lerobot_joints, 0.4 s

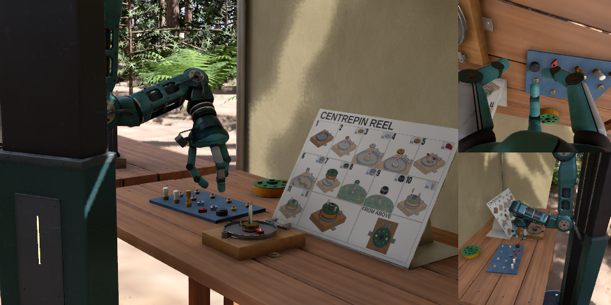R joints 28 -12 119 -44 -109 -85, 243 -179 97, 7 -11 -99, 71 71 -3, 50, tips 0 -56 153, 19 11 152, -19 11 152. Torso joints 826. Base. Camera -1225 -934 477, 88 43 -18, 44 -90 1
{"j1.pos": 27.8, "j2.pos": -12.0, "j3.pos": 119.4, "j4.pos": -44.5, "j5.pos": -109.0, "j6.pos": -84.8, "grip.pos": 34, "thumb_x.pos": 0.0, "thumb_y.pos": -56.2, "thumb_z.pos": 152.6, "index_x.pos": 18.8, "index_y.pos": 10.8, "index_z.pos": 152.3, "middle_x.pos": -18.5, "middle_y.pos": 10.7, "middle_z.pos": 152.3, "t1.pos": 826.2, "forward.pos": 0.0, "left.pos": 0.0, "turn_left.pos": 0.0}

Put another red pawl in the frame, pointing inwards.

{"j1.pos": 20.6, "j2.pos": -6.7, "j3.pos": 106.0, "j4.pos": -39.4, "j5.pos": -111.8, "j6.pos": -77.6, "grip.pos": 34, "thumb_x.pos": 0.0, "thumb_y.pos": -55.8, "thumb_z.pos": 151.9, "index_x.pos": 19.4, "index_y.pos": 10.9, "index_z.pos": 152.2, "middle_x.pos": -18.4, "middle_y.pos": 10.3, "middle_z.pos": 152.2, "t1.pos": 826.2, "forward.pos": 0.1, "left.pos": 0.0, "turn_left.pos": 0.0}
